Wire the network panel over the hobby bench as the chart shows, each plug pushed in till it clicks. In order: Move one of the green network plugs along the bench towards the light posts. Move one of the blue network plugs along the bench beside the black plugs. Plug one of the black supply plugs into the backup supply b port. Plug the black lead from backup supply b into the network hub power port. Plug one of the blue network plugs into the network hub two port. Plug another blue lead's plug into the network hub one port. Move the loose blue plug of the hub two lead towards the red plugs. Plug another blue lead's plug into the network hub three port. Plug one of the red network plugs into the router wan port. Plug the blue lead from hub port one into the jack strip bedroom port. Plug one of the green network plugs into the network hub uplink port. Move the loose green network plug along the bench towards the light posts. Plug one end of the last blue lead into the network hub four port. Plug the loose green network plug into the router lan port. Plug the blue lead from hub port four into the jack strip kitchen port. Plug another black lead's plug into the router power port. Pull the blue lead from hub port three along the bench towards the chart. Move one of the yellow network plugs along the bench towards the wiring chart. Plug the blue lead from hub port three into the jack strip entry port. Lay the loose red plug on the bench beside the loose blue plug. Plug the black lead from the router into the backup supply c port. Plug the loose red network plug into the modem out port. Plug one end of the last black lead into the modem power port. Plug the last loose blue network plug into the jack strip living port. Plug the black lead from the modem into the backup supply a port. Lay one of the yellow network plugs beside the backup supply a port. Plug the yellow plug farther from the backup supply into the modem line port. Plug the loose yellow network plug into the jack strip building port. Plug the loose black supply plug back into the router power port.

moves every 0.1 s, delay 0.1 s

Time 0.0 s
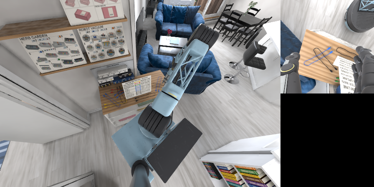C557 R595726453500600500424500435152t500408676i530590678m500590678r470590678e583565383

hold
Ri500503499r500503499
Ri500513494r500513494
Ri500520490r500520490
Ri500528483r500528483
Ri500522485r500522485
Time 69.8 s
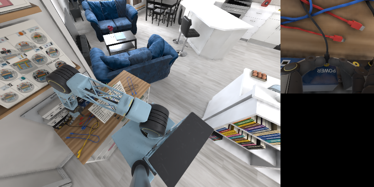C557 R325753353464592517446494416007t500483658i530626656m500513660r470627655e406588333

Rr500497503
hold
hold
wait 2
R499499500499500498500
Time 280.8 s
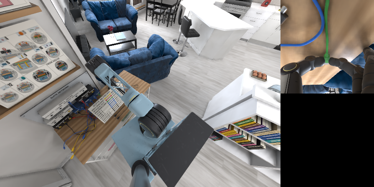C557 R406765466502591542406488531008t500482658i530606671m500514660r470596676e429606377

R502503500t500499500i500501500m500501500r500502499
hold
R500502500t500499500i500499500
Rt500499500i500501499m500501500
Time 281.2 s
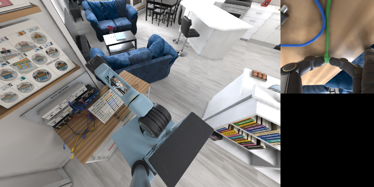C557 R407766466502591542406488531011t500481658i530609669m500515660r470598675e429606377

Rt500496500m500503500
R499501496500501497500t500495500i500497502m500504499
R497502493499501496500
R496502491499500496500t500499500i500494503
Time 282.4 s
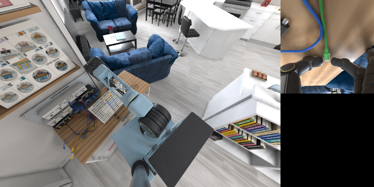C557 R405766463504591541406489533019t500477658i530611668m500519660r470598675e426607375

R500506498i500489507
Ri500488508
Ri500487508
R500506497
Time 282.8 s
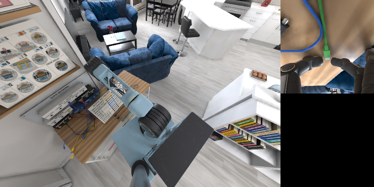C557 R405766463503591541406488533019t500477658i530610669m500519660r470598675e426607375

Ri500490506
Ri500490506
Ri500489506
R500504497499499495500
R500498497500500497500i500487507
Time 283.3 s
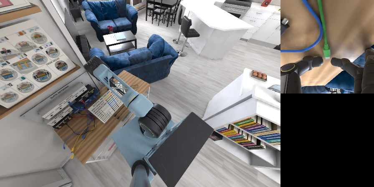C557 R405766463503591541406488533019t500477658i530610669m500519660r470598675e426606375

R499493495500501498500i500486508
R497490490500503497500i500487507
R495492485499504497500i500493503
R493497482499505497500i500511494r500509495
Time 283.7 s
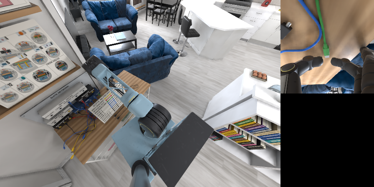C557 R404763460505591541408489537019t500477658i530596676m500519660r470598675e424603371

R494502484500505497500i500520488r500516491e490502488
R495507488500503498500i500521486r500516490e492507492
R497510491499502499500i500517487r500516489
R499509496i500511491r500511491
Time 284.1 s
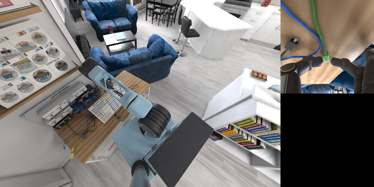C557 R402765454510591540410492542019t500477658i530615665m500519660r470614666e421606368

R500506499500501500500i500507494r500508493
R500504500
R500503500r500503497
Rm500501501r500503497
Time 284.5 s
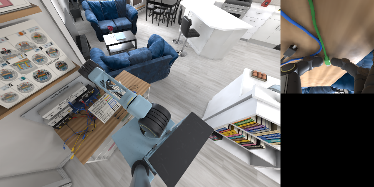C557 R402767453511591540410492543018t500478657i530624658m500519660r470619662e420607367

Rt500500501r500503497
Rr500503497
Rr500503497
R499503499r500503497
R497502496t500500502r500504496
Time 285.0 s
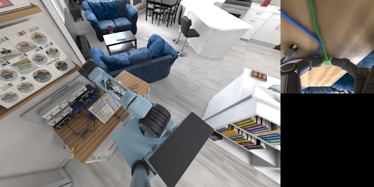C557 R402767453511591540410493543019t500478657i530624657m500520660r470616665e420607368

R496502495
R497503496r500506495
R498503498
hold
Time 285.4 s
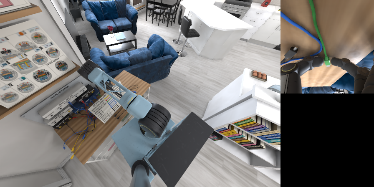C557 R401767452511591540410493543018t500479658i530624657m500520660r470617664e419607367

Rt500499502r500504497
Rt500502501i500501500m500497500r500507494
Rt500504500m500495499r500507494
Rm500495500
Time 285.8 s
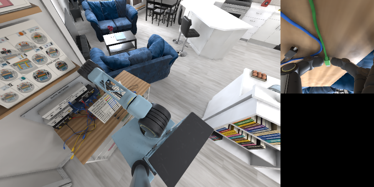C557 R401767452511591539410493543015t500480658i530625656m500518660r470623659e419607367

Rt500504500m500495500
Rt500501499i500499501m500497498
Rt500508496i500496503m500486492r500497502
Rt500514492i500493506m500477485r500493506
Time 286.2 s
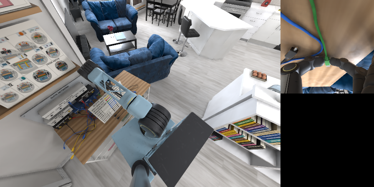C557 R401767452511591539410493543011t500481657i530624658m500515660r470624658e419607367

R499503500t500516491i500493506m500475483r500493506
Ri500492506m500475484r500492506
R500502500i500492506r500492506
Ri500492506r500492506
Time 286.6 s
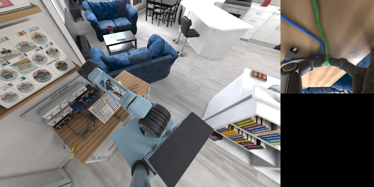C557 R400767452511591540410492543009t500482657i530619661m500514659r470614666e419607367

Rt500516491i500492506m500475484r500492505
Rr500492505
R500502500
Ri500492506r500494503
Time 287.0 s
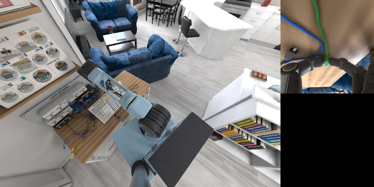C557 R400767452510591540410491543008t500482657i530618663m500514659r470605672e419607367

hold
Rt500516491r500495503
R501500500r500495502
R501496500
R501491500t500516491i500492506m500474483
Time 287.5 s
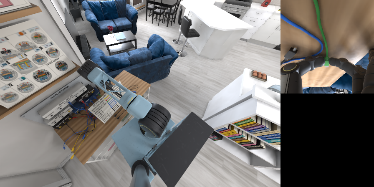C557 R400766452510591540410491543008t500482657i530616664m500514660r470598675e420607366

R500485500i500492505r500498501
R500480500t500514492i500492505m500477486r500497501
R500481499t500511495i500492505m500482490r500494502
R500489500t500508497i500492505m500487494r500495502
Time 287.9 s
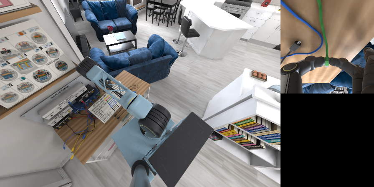C557 R400758452511591540410492543008t500482657i530605672m500514660r470593677e420599365

Ri500493504m500487493r500499501
R500500501i500497501r500501500
hold
Ri500499500r500502499
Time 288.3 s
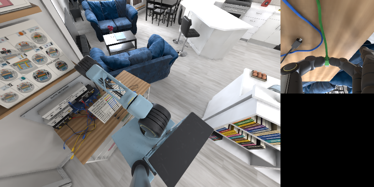C557 R401758452511591540410492543009t500482658i530599675m500514660r470592677e420599366

Ri500497501
R502497501500499500500
R506492502500497499500i500496501
R512484504500493499500
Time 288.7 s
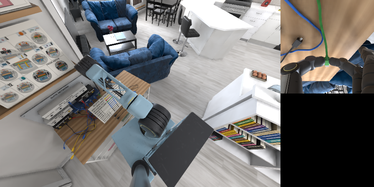C557 R402756452511591540409493541009t500482658i530595676m500514660r470594677e421597366

R517476506500489498500
R521468507499482498500t500509495i500501500m500484491
R523461506499474497500t500511494i500501500m500482489
R519461502499467497500t500513493m500479487
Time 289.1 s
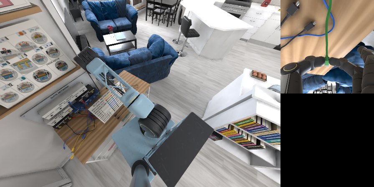C557 R409745455504591541402495521009t500482658i530595676m500514660r470594677e426587368

R511464496500464498500t500514491m500477485
R502469491500462498500t500516490m500474483
R494474487500461498500m500473482
R486478481501463499500t500516490
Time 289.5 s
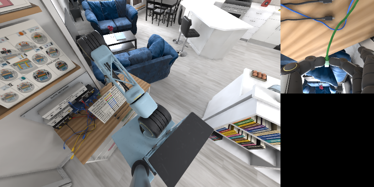C557 R411729451483591538409500460008t500483657i530595676m500514660r470594676e444565374

R477481474502465500500
R468484466502470500500
R463486460501476500500
R462488457499484500500
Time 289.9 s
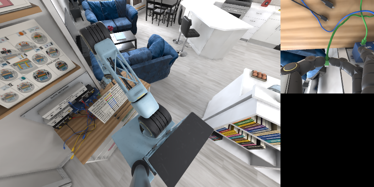C557 R398722437468590529436502423008t500483658i530595676m500514660r470594676e447557370

R463489454498491500500
R463489453498496500500t500516491i500499500m500475483
R463490451497498500500t500512493i500497501m500479487r500498501
R464491451497500500500t500509495i500495502m500484491r500496502
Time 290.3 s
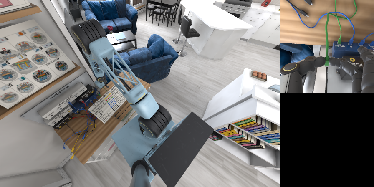C557 R382717417466591524443500418008t500483658i530593676m500514660r470594677e444552363

R466491453497501501500t500508495i500498501m500486492r500497501
R466493451497502501500t500508496i500501500m500487493r500500499
R466496451498502501500r500502499
R470507458498502501500r500503499
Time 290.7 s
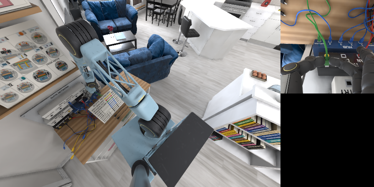C557 R367714396465591521441496419008t500482658i530593677m500514660r470592677e435549348

R475520466499503502500t500509495i500501499m500484491
R483528481t500511494m500482489r500501500
R489529492500501501500t500513493m500479487
R495523499t500511494m500482489
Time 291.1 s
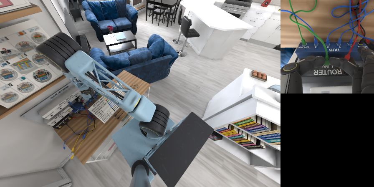C557 R359724386464591521439494421008t500483658i530594676m500514660r470594676e422558337

R499515503t500513493m500479487
R500507501
R500502500t500510495i500498501m500484491r500497501
Rt500508496m500486493r500498501
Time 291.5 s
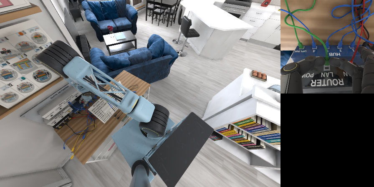C557 R358729387464591521439494421008t500483658i530594676m500514660r470594677e419562336

R500499500500501500500i500499501r500499500
Ri500501500r500501499
R500500500
Ri500511495m500486492r500510495
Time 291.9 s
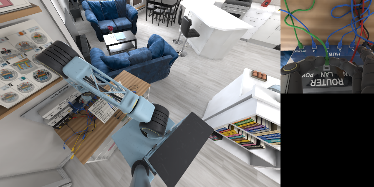C557 R358729387464591522438494422009t500482658i530594677m500514661r470593677e419562335

Ri500516491r500516492
Ri500516491r500516491
Ri500515490r500515490
Ri500515489r500515490
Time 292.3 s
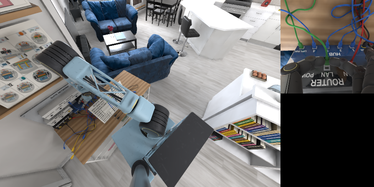C557 R358729387464591522438494422009t500482658i530611667m500514661r470610667e419562335

Ri500513490r500511492
Ri500509493r500509493
Ri500506495r500506494
hold
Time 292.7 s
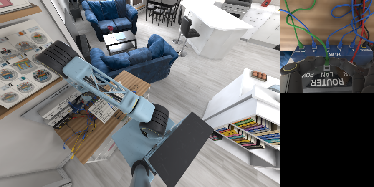C557 R358729387464591522438494422009t500482658i530625656m500514661r470624658e419562335

hold
hold
R498500502
R496500503
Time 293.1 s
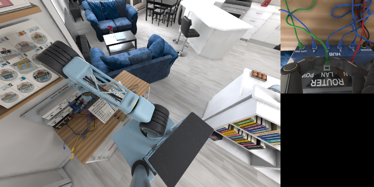C557 R357729387464591522438494422009t500482658i530626655m500514661r470626655e419562336

R496499504499499499500
R497499504
R497499505
R496500502
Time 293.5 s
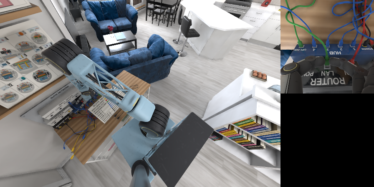C557 R356729388465591521439494421009t500482658i530626655m500514661r470626655e421562341

R495500502
R497500503500497500500
R497500504500494500500
R496499503500493501500
